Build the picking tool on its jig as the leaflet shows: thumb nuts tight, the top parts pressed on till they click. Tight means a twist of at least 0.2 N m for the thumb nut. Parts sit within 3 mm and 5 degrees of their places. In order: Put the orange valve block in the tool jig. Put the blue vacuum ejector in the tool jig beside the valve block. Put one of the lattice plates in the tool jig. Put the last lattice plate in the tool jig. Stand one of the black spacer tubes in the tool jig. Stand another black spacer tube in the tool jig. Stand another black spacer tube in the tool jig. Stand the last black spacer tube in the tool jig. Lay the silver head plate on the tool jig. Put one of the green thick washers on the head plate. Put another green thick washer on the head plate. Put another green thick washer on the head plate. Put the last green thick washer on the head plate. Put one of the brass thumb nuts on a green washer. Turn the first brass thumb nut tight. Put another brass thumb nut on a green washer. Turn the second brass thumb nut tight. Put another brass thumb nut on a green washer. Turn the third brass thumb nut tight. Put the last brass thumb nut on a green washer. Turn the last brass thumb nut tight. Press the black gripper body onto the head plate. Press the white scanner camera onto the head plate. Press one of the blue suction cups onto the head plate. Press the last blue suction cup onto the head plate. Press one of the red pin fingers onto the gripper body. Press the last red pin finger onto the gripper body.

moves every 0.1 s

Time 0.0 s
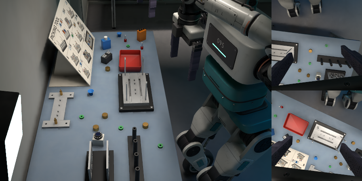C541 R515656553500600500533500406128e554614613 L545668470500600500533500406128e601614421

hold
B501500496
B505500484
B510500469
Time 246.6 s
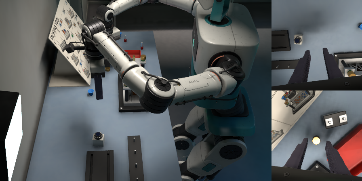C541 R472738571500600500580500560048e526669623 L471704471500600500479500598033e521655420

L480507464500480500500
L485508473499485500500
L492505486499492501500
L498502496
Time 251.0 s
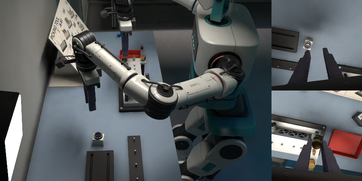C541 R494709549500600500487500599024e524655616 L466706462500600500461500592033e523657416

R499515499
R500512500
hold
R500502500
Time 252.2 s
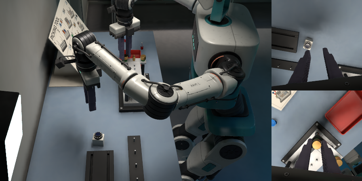C541 R494714549500600500585500553024e525654617 L466706462500600500461500592033e523657416

R500502500500559500500e502493500
R500502500500559500500
R500502500500559500500e503490499
R500502500500559500500
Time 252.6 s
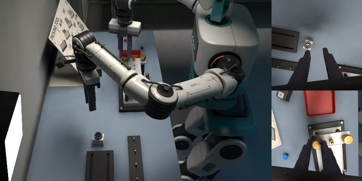C541 R494714549500600500594500466024e526650617 L466706462500600500461500592033e523657416

R500502499500558500500
R500502500500558500500e503490499
R500502500500559500500
R500502500500559500500
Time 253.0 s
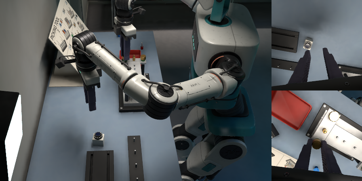C541 R494714549500600500533500405024e527647617 L466706462500600500461500592033e523657416

R500502500500558500500e503490498
R500502500500558500500
R500502500500559500500e504489498
R500501500500559500500
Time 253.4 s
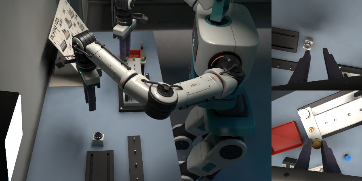C541 R494714549500600500447500415024e529642616 L466706462500600500461500592033e523657416

R500501500500558500500e504488497
R500501500500558500500
R500501500500558500500e505487496
R500502500500554500510
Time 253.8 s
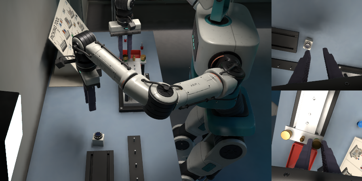C541 R494714549500600500401500488024e531637614 L466706462500600500461500592033e523657416

R500501500500533500500
R500501500500511500500
hold
hold
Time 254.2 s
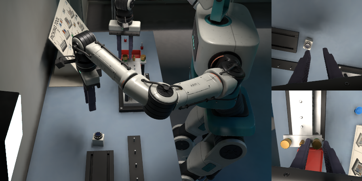C541 R494714549500600500400500507034e531635613 L466706462500600500461500592033e523657416

hold
R500500500500496500500
R500500500500475500500
R499500500500453500500e497509504
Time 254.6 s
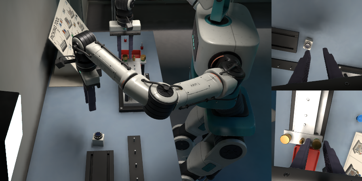C541 R494714549500600500400500490034e531636614 L466706462500600500461500592033e523657416

R500500500500444500500
R500500500500442500500
R500501500500442500500e496511503
R500500500500442500500
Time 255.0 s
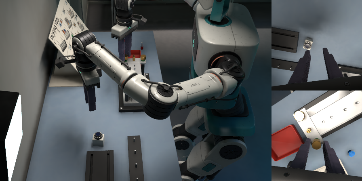C541 R494714549500600500453500411034e529641616 L466706462500600500461500592033e523657416

R500499500500442500500
R500500500500442500500e497510502
R500501500500442500500
R500500500500442500500e497508501
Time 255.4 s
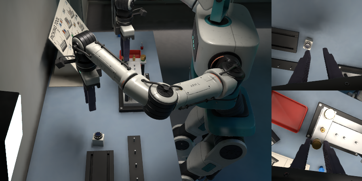C541 R494714549500600500540500408034e528646617 L466706462500600500461500592033e523657416

R500500500500442500500
R500500500500442501500
R500501500500442500500e497508500
R500500500501442500500
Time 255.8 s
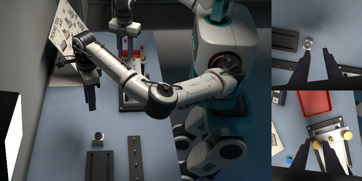C541 R494714549500600499593499464034e526650617 L466706462500600500461500592033e523657416

R500500500500442501500
R500500500500442500500e499506501
R500500501500442500500
R500500499500442500500
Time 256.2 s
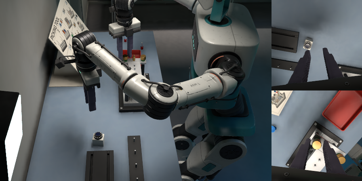C541 R494714549500600500581500559034e525654617 L466706462500600500461500592033e523657416

R500501500500442501500e498507500
R500500500500442501500
R500500500500442500500
R500500500500446500466e499505500
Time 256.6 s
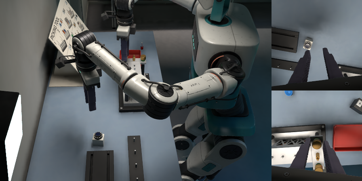C541 R494714549500600500505500600034e524658617 L466706462500600500461500592033e523657416

R499500500500467500500
R500500500500489500500
hold
hold
hold
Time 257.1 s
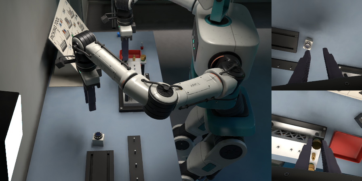C541 R494714549500600500485500599024e524658617 L466706462500600500461500592033e523657416

R500500500500525500500
R500501500500550500500e502494501
R500501500500557500500
R500501500500558500500
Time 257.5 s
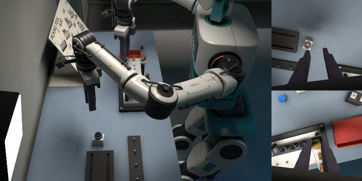C541 R494714549500600500544500590024e525656617 L466706462500600500461500592033e523657416

R500501500500558500500e502492500
R500501500500558500500
R500500499500558500500
R500500499500558500500e502492499
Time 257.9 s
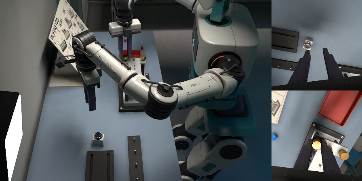C541 R494714549500600500598500522024e525653617 L466706462500600500461500592033e523657416

R500500499500558500500
R500500499500558500500e502492499
R500500500500558500500
R500500499500558500500e503490499
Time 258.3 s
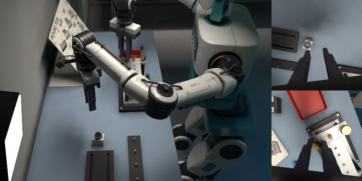C541 R494714549500600500578500438024e526649617 L466706462500600500461500592033e523657416

R500500499500558500500
R500500499500558500500e503489498
R500500500500558500500
R500500500500558500500
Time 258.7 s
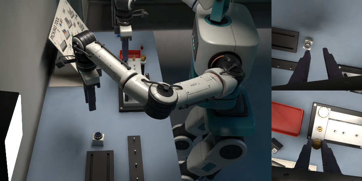C541 R494714549500600500500500400024e528645616 L466706462500600500461500592033e523657416

R500500500500558500500e504489497
R500500500500559500500
R500500500500559500500e504488497
R500500500500558500500
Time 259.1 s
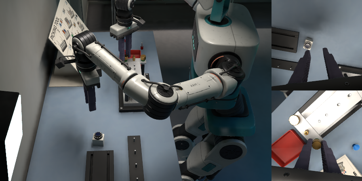C541 R494714549500600500429500429024e530640615 L466706462500600500461500592033e523657416

R500500500500558500500e505487495
R500500500500554500510
R500500500500533500500
R500500500500511500500
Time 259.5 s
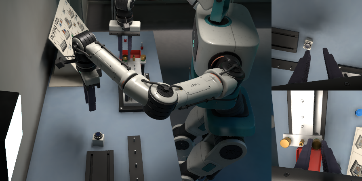C541 R494714549500600500400500506032e531636614 L466706462500600500461500592033e523657416

hold
R500500500500495500500
R500500500500475500500
R500500500500453500500e496509504
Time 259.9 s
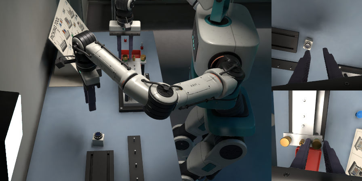C541 R494714549500600500400500491034e531637614 L466706462500600500461500592033e523657416

R500500500500444500500
R499500500500442500500e496511504
R500501501500442500500
R500500500500442500500
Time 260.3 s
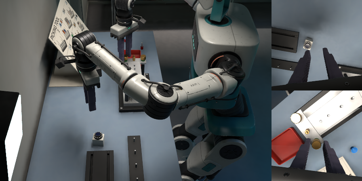C541 R494714549500600500444500417034e529642616 L466706462500600500461500592033e523657416

R500500500500442500500e497509501
R500500500500442500500
R500500500500442500500
R500500500500442500500e497508501
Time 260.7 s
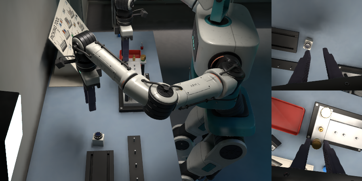C541 R494714549500600499519499402034e527647617 L466706462500600500461500592033e523657416

R500500500500442500500
R500500500500442501500
R500500500500442501500e497508500
R500500500501442500500
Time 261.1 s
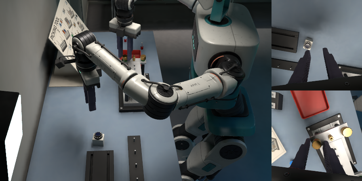C541 R494714549500600499588500453034e526651617 L466706462500600500461500592033e523657416

R500500500501442500500
R500500500500442500500e499506501
R500500500499442500500
R500500500500442500500
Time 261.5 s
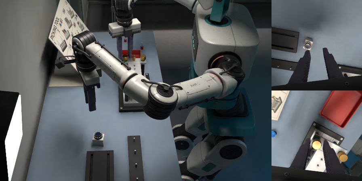C541 R494714549500600500587500550034e525654617 L466706462500600500461500592033e523657416

R500501500500442501500e498506499
R500500500500442501500
R500500500500442500500
R500500500500446500466e499505500
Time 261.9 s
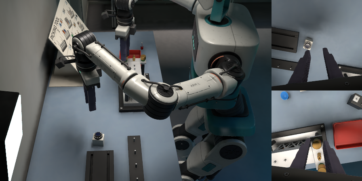C541 R494714549500600500526500597034e524658617 L466706462500600500461500592033e523657416

R499500500500467500500
R500500500500489500500
hold
hold
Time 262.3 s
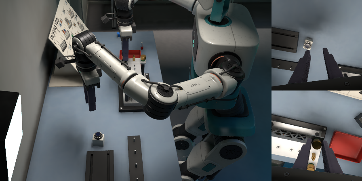C541 R494714549500600500486500599024e524658617 L466706462500600500461500592033e523657416

hold
hold
hold
R500500500500525500500
R500500500500550500500
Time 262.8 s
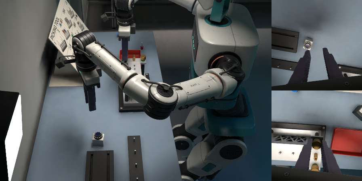C541 R494714549500600500501500600024e524658617 L466706462500600500461500592033e523657416

R500500500500557500500e502492501
R500500500500558500500
R500500500500558500500
R500500500500558500500e502493500
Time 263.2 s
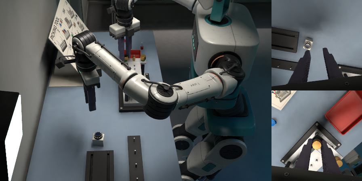C541 R494714549500600500585500553024e525655617 L466706462500600500461500592033e523657416

R500500500500558500500
R500500500500558500500e503491500
R500500500500558500500
R500500500500558500500
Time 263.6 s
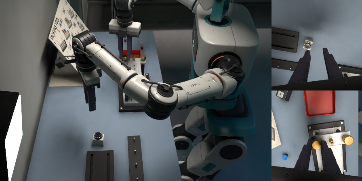C541 R494714549500600500594500467024e526651617 L466706462500600500461500592033e523657416

R500500500500558500500e503490500
R500500500500558500500
R500500500500558500500
R500500500500558500500e503490498
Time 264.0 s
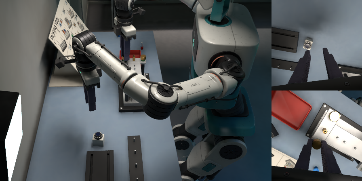C541 R494715549500600500543500410024e527648617 L466706462500600500461500592033e523657416

R500500500500558500500
R500500500500558500500e504489498
R500500500500558500500
R500500500500558500500
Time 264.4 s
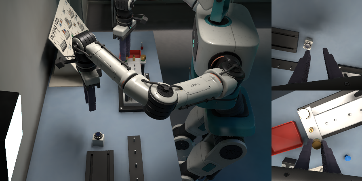C541 R494715549500600500447500415024e529643616 L466706462500600500461500592033e523657416

R500500500500558500500e504487497
R500500500500558500500
R500500500500558500500
R500500500500554500510e505488495
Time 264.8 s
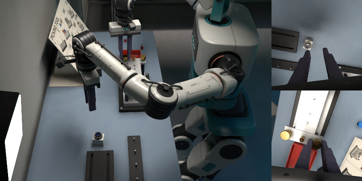C541 R494715549500600500401500487024e530638615 L466706462500600500461500592033e523657416

R500500500500534500500
hold
hold
R500500500500500500500
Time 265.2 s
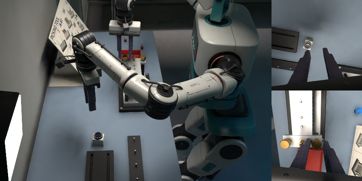C541 R494715549500600500400500507034e531636614 L466706462500600500461500592033e523657416

hold
R500500500500496500500
R500500500500475500500
R500500500500453500500
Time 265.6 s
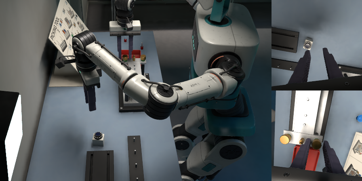C541 R494715549500600500402500481034e531637614 L466706462500600500461500592033e523657416

R500500500500444500500e496510503
R500500500500442500500
R500500500500442500500
R500500500500442500500e496511502
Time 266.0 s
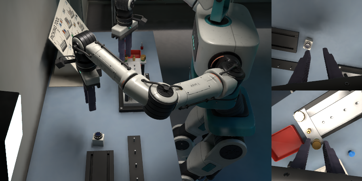C541 R494715549500600500453500412034e529643616 L466706462500600500461500592033e523657416

R499500500500442500500
R500500500500442500500e496509501
R500501500500442500500
R500500500500442500500
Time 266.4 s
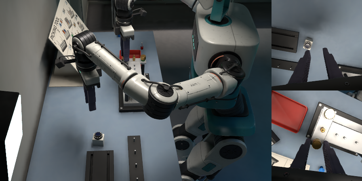C541 R494715549500600499529499404034e527647617 L466706462500600500461500592033e523657416

R500500500500442500500e498508501
R500500500500442501500
R500500500500442501500
R500500500501442500500e498506500
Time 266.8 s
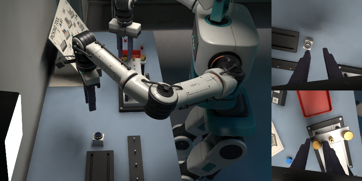C541 R494715549500600500597500474034e526652617 L466706462500600500461500592033e523657416

R500500500500442500500
R500500500500442500500
R500500501500442501500e498507500
R500500500500442501500
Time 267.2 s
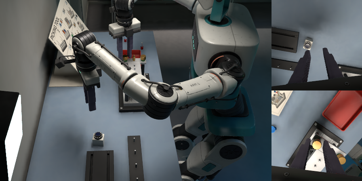C541 R494714549500600500587500550034e525655617 L466706462500600500461500592033e523657416

R500500500500442500500e498506499
R500501500500442500500
R500500499500442500500
R500500500500446500466e499504500
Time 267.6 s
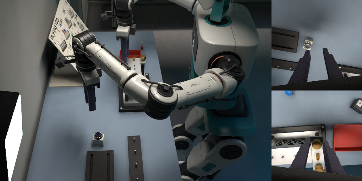C541 R494714549500600500505500600034e524658617 L466706462500600500461500592033e523657416

R500500500500467500500
R500500500500489500500
hold
hold
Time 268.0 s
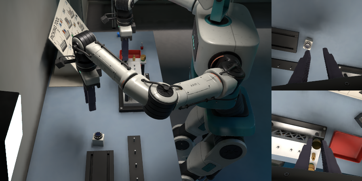C541 R494714549500600500486500599024e524658617 L466706462500600500461500592033e523657416

hold
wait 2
R500500500500525500500
R500501500500550500500
R500501500500557500500e502493501
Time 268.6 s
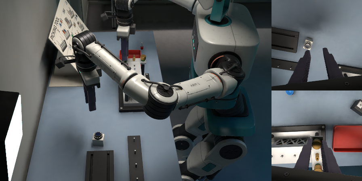C541 R494714549500600500513500599024e524658617 L466706462500600500461500592033e523657416

R500501500500557500500
R500501500500558500500
R500501500500558500500e502493500
R500501500500558500500
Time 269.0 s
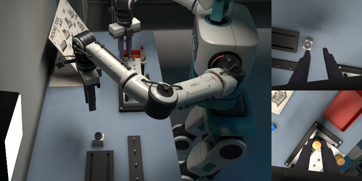C541 R494715549500600500590500543024e525654617 L466706462500600500461500592033e523657416

R500501500500558500500e502491499
R500501500500558500500
R500500499500558500500
R500500499500558500500e502491498
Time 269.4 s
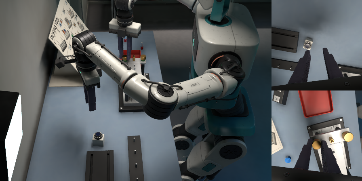C541 R494715549500600500590500457024e526651617 L466706462500600500461500592033e523657416

R500500499500558500500
R500500500500559500500e503490498
R500500500500558500500
R500500500500558500500e503490498
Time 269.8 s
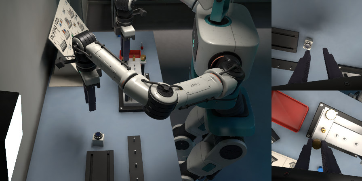C541 R494715549500600500522500403024e527647617 L466706462500600500461500592033e523657416

R500500500500558500500
R500500500500558500500e503489497
R500500500500558500500
R500500500500558500500e504488497
